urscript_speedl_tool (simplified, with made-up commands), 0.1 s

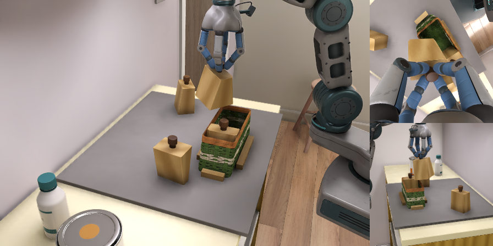R 103 341 917, 1 100 -4, -24 -4 -97, 18, tips 0 -19 157, 18 0 157, 0 18 157, -18 0 157. Camera 617, 1 50 86, 100 -1 0

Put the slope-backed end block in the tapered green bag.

speedl(in_tool([0.065, 0.010, 0.017, -0.01, 0.12, -0.70]), a=5)
rq_move(250)
set_thumb([0.000, 0.000, 0.000])
set_index([0.000, 0.000, 0.000])
set_middle([0.000, 0.000, 0.000])
set_ring([0.000, 0.000, 0.000])
